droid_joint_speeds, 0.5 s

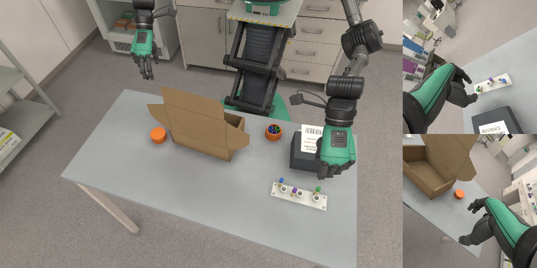R joints 27 64 -19 122 55 -71 24, 485 -263 166, 0 0 -100, 97 25 0, 73, tips 15 2 125, 24 91 125, 6 91 125, -10 40 66, -22 39 59. L joints 51 35 -23 75 27 -75 27, 655 362 132, -1 0 -100, -96 -30 1, 17, tips 15 -24 125, 15 -69 125, 6 -44 74, -10 -40 66, -21 -39 60. Torso joints 247. Base. Camera 1054 270 747, -50 -33 -80, -43 90 -9

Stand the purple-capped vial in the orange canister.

[0.00, 0.00, 0.00, 0.00, 0.00, 0.00, 0.00, 0.24, 0.000, 0.000, 0.000, 0.000, 0.000, 0.000, 0.000, 0.000, 0.000, 0.000, 0.000, 0.000, 0.000, 0.000, 0.000, 0.22, -0.39, -0.17, -0.57, -0.50, 0.09, 0.56, 0.83, 0.000, 0.000, 0.000, 0.000, 0.000, 0.000, 0.000, 0.000, 0.000, 0.000, 0.000, 0.000, 0.000, 0.000, 0.000, 0.000, 0.000, 0.000, 0.000]
